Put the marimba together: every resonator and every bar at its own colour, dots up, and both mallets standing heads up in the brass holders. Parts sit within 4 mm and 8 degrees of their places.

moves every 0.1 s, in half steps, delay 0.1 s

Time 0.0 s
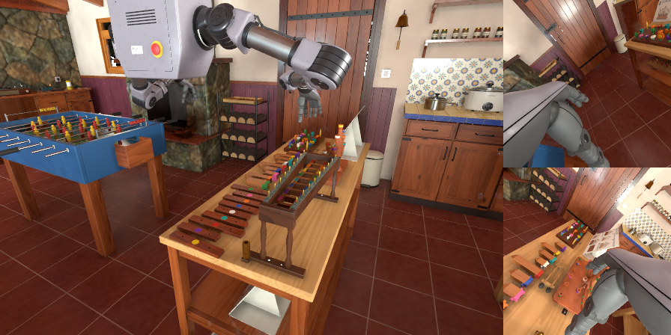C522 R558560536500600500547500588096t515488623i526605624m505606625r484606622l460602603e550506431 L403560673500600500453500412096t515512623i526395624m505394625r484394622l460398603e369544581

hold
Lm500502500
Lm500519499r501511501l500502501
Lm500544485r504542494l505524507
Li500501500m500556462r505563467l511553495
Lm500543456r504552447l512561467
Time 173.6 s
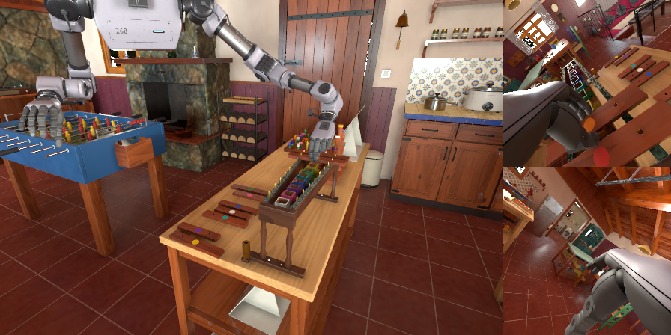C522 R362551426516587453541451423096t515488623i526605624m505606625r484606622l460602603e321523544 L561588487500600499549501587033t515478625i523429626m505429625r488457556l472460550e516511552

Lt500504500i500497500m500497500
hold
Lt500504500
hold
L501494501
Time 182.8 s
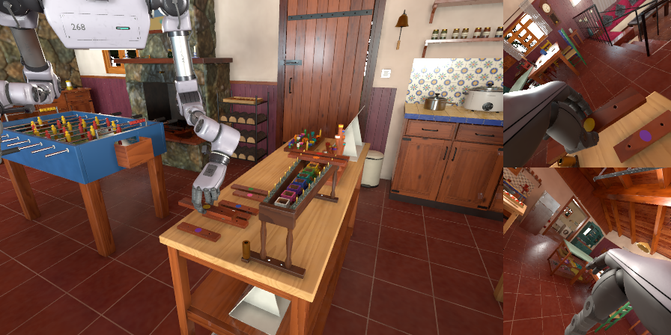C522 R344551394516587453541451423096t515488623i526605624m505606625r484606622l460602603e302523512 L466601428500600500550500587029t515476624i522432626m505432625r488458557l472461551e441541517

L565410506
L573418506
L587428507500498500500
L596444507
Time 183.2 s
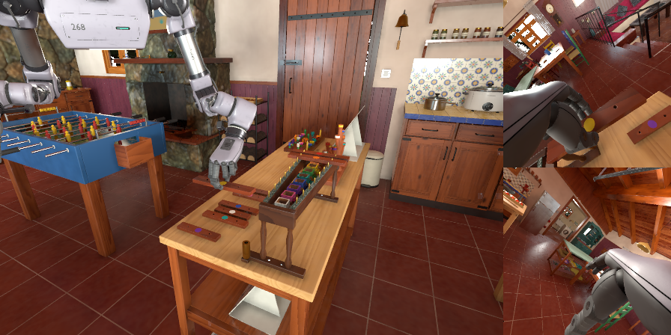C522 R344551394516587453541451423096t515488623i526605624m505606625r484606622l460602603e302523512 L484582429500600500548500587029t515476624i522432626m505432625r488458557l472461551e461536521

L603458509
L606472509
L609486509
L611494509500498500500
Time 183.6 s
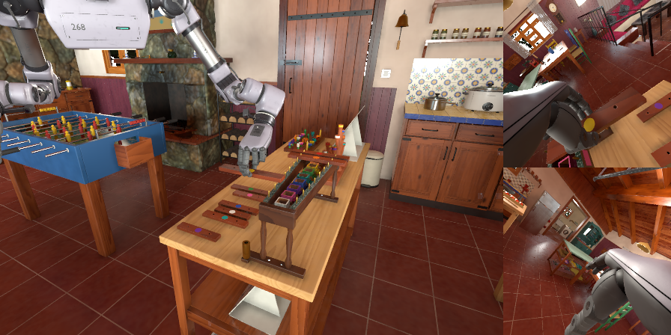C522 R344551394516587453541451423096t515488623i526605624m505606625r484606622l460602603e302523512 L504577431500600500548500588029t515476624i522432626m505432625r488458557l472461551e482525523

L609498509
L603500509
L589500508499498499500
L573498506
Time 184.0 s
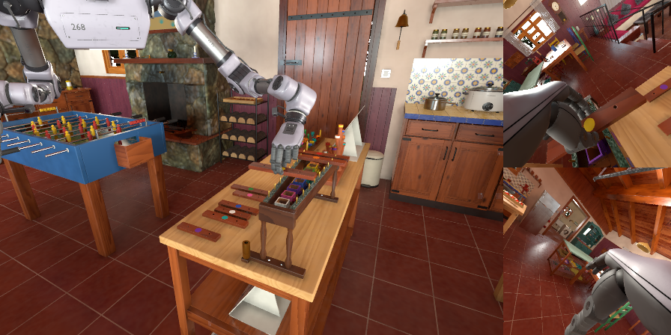C522 R344551394516587453541451423096t515488623i526605624m505606625r484606622l460602603e303523512 L526577433500600500547500588029t515476624i522432626m505432625r488458557l472461551e492518517

L551500505
L530500503
L513500502
hold
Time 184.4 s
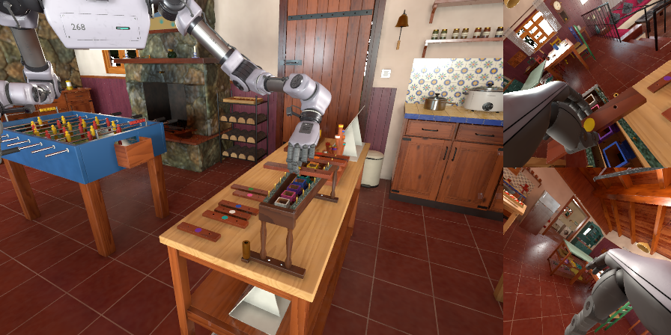C522 R344551394516587453541451423096t515488623i526605624m505606625r484606622l460602603e303523512 L534577433500600500547500588029t515476624i522432626m505432625r488458557l472461551e495516513

hold
B499501500
B495506500
B486516500
B477528500
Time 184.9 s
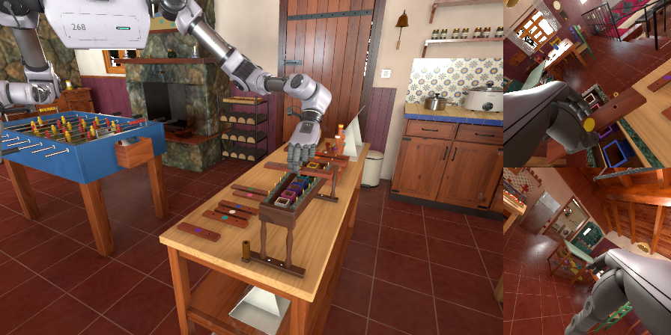C522 R345551395516587453541451423096t515488623i526605624m505606625r484606622l460602603e304523515 L534577435500600500547500588029t515476624i522432626m505432625r488458557l472461551e496516516

B469537501
B463543501
B461546500
B462545500
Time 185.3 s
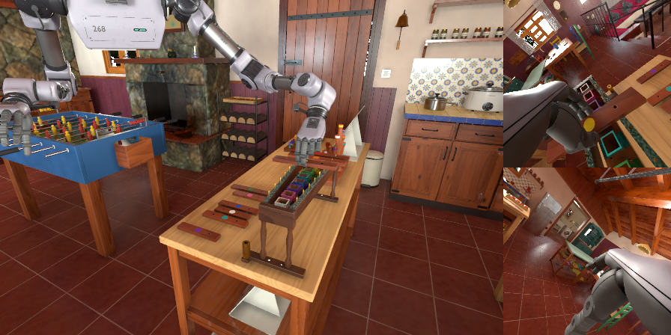C522 R355551415516587453541451423096t515488623i526605624m505606625r484606622l460602603e315523535 L545577455500600500547500588029t515476624i522432626m505432625r488458557l472461551e507516537

B465542500
B471535501
B479525500
B489513500
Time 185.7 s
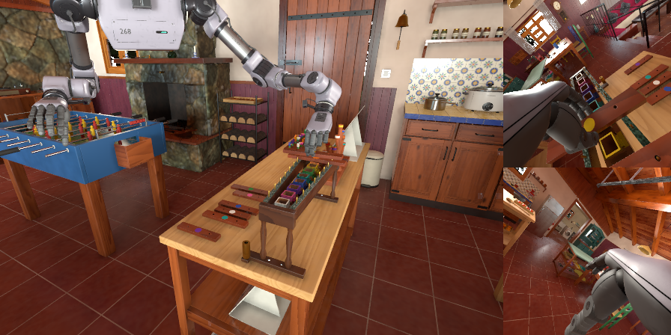C522 R366551434516587453541451423096t515488623i526605624m505606625r484606622l460602603e324523553 L555577474500600500547500588029t515476624i522432626m505432625r488458557l472461551e516516555

hold
hold
hold
hold
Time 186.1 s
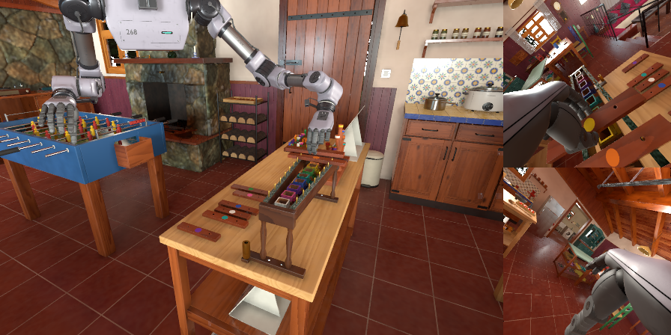C522 R366551436516587453541451423096t515488623i526605624m505606625r484606622l460602603e325523554 L556577476500600500547500588029t515476624i522432626m505432625r488458557l472461551e517516555

hold
hold
L500500500
L500502500
L500506500
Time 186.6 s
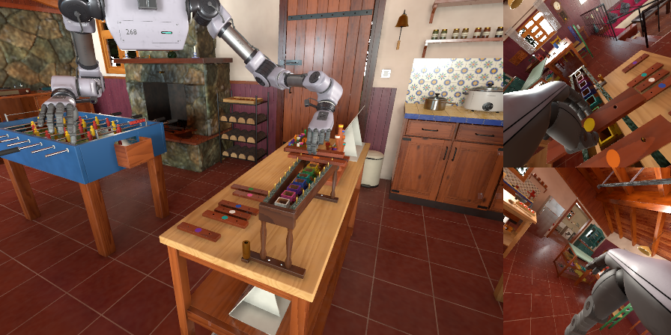C522 R366551436516587453541451423096t515488623i526605624m505606625r484606622l460602603e325523554 L556577476500600500547500588029t515476624i522432626m505432625r488458557l472461551e517516555

L500508500
L500510500501500501500
L497510500
L497510500
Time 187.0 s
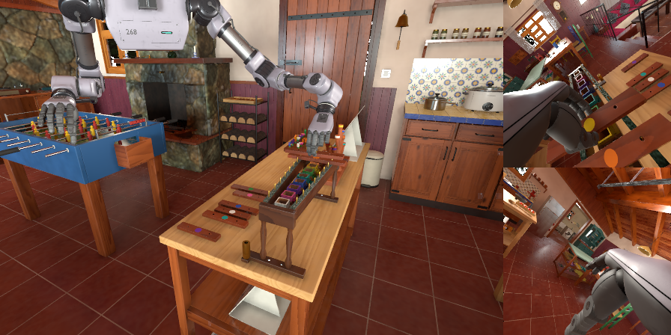C522 R366551436516587453541451423096t515488623i526605624m505606625r484606622l460602603e325523554 L556579476500600500547500588029t515476624i522432626m505432625r488458557l472461551e516517554

L499512501
L500512500
L499510499
L500512500501500501500
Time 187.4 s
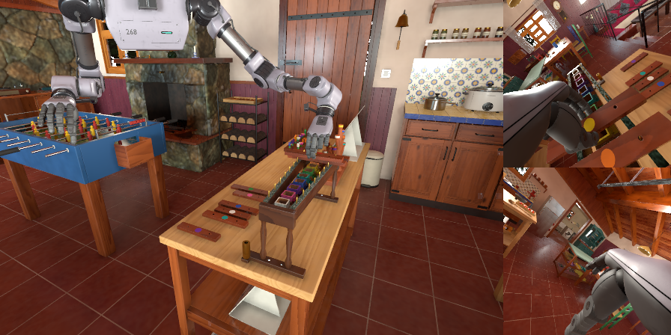C522 R366551436516587453541451423096t515488623i526605624m505606625r484606622l460602603e325523554 L555582476500600500547500588029t515476624i522432626m505432625r488458557l472461551e515518553

L500512500
L500510500
L500510500
L500510500
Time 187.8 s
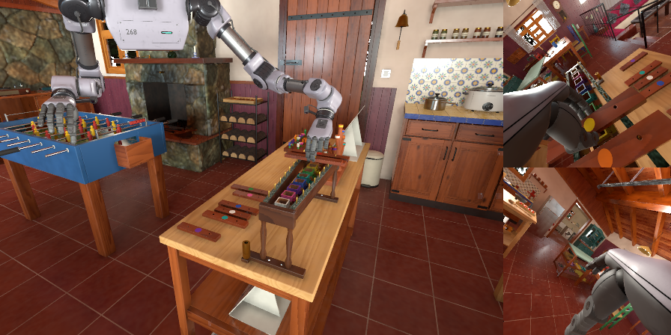C522 R366551436516587453541451423096t515488623i526605624m505606625r484606622l460602603e325523554 L555585476499600501547500588029t515476624i522432626m505432625r488458557l472461551e515518551

L500510500
L500510500
L500510500
L501510499
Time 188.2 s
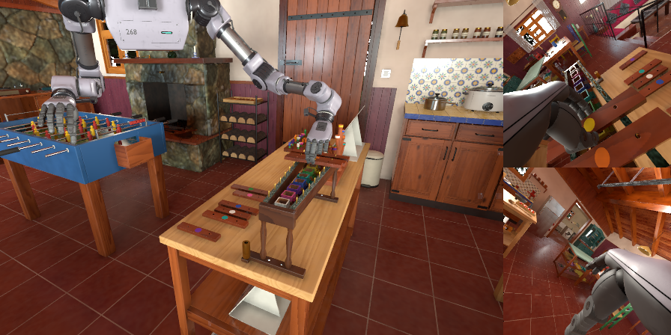C522 R366551436516587453541451423096t515488623i526605624m505606625r484606622l460602603e325523554 L555587476499600501547500588029t515476624i522432626m505432625r488458557l472461551e514519550

L500510500
L500508500
L500508500
hold
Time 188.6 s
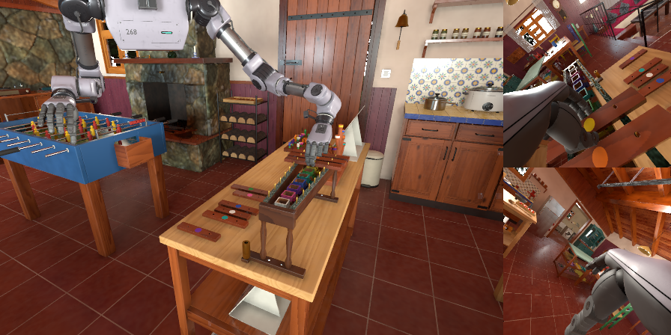C522 R366551436516587453541451423096t515488623i526605624m505606625r484606622l460602603e325523554 L555589476499600501547500588029t515476624i522432626m505432625r488458557l472461551e513519549

L500500500
Lt503483495i499510497m500507498r500499499l500499500
hold
hold
hold
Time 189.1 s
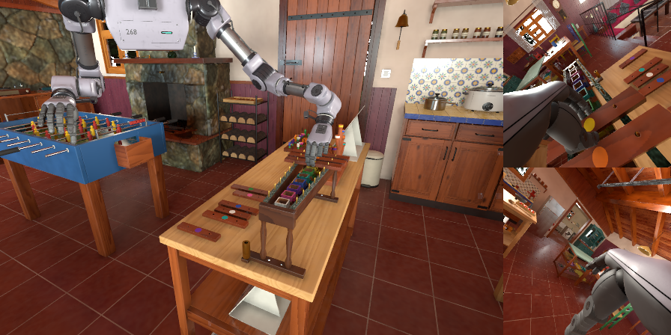C522 R366551436516587453541451423096t515488623i526605624m505606625r484606622l460602603e325523554 L556589476499600501547500588029t516476624i522432625m505432625r488457556l472460551e513519549

hold
Lt502484496i499509498m500506498
Lt501493499i500504499m500503499
Lt500501500i500499500m500499500
hold
Li500499500m500499500
Lt500501500i500499500m500499500
Lt500502500i500498500m500498500
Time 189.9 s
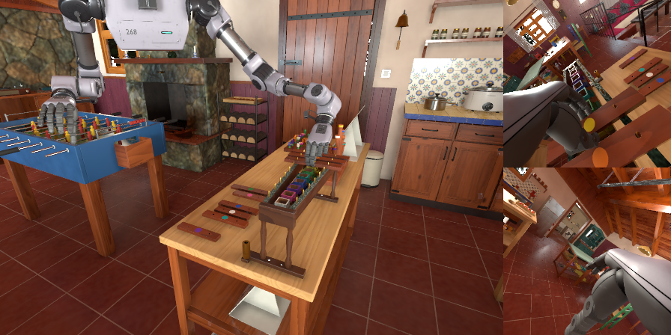C522 R366551436516587453541451423096t515488623i526605624m505606625r484606622l460602603e325523554 L555588476499600501547500588034t516478624i523430625m505430625r488457556l472460551e513519549

Lt500503500i500498500m500498500
hold
L500500500
Lt501503500
L500492500
L499480501
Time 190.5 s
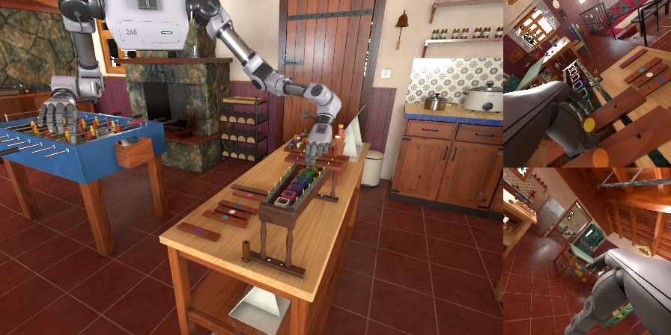C522 R366551436516587453541451423096t515488623i526605624m505606625r484606622l460602603e325523554 L555588476499600501547500588036t516479624i523428625m505428625r488457556l472460551e514519549

L487466512
L472454526t499500500i500499500m500499500r500501503l500501503
L450466543t499498500r500501505l501502505
L430486556t499499501i500498500m500498500r500501505l501502506
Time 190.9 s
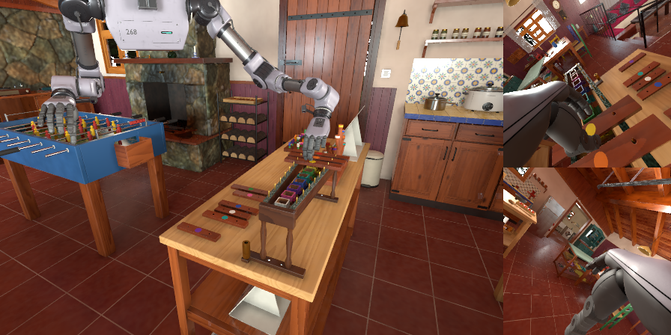C522 R367551436516587453541451423096t515488623i526605624m505606625r484606622l460602603e325523554 L551581480500600501547499588038t516481624i523428625m505428625r488458557l472460553e515516563

L418500564r500501505l500501505
L415504567499500501500r500501505l500501503
L416510566r500501504l500500502
L418518564r500501503
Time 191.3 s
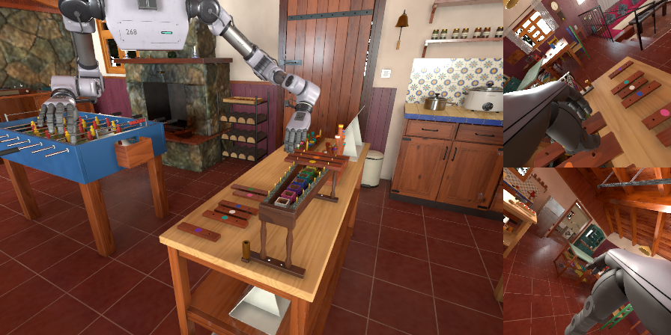C522 R367551436516587453541451423096t515488623i526605624m505606625r484606622l460602603e325523554 L534580493500600501547499588039t515480625i523426626m505426625r489459564l473462558e516506586

L422530560l500500501
L425542560
L431554555500498500500
L434564552
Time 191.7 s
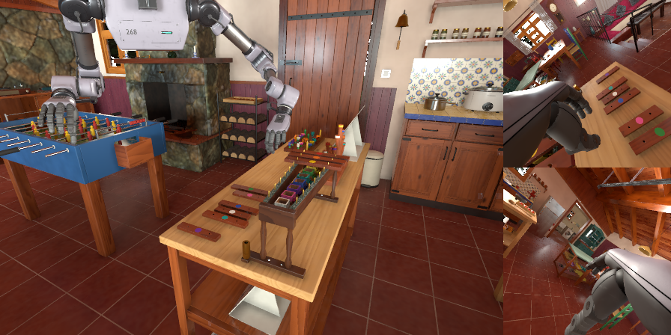C522 R367551436516587453541451423096t515488623i526605624m505606625r484606622l460602603e325523554 L516589508500600501546500589039t515481625i523426626m505426625r489460566l473462559e508505597

L443574544
L452582539
L456586535499500499500
L459590532
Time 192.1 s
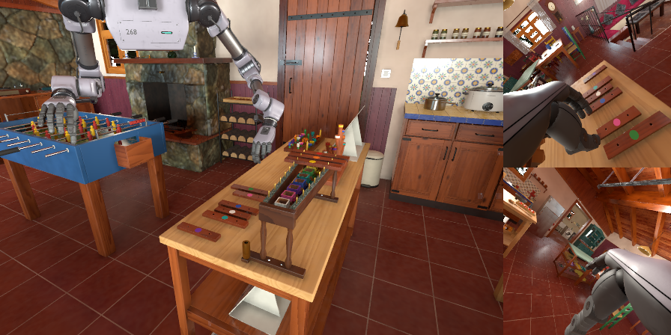C522 R367551436516587453541451423096t515488623i526605624m505606625r484606622l460602603e325523554 L506604516500600500546500589039t515481625i523426626m505426625r489460566l473462560e490516600

L468588527
L474582521
L481570515
L490554507
